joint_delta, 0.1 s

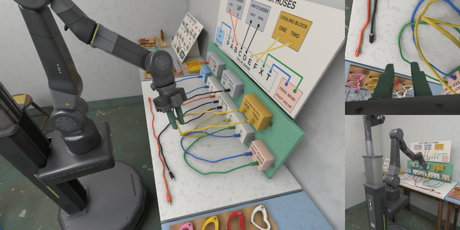R joints 10 16 106 -30 47 75, 446 -213 978, 16 -41 -90, 92 40 -2, 25. Torso joints 380. Base. Camera 278 -635 1439, 24 70 -68, 94 -33 0

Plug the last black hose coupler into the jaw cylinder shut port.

R548521554455435568500 B500500500
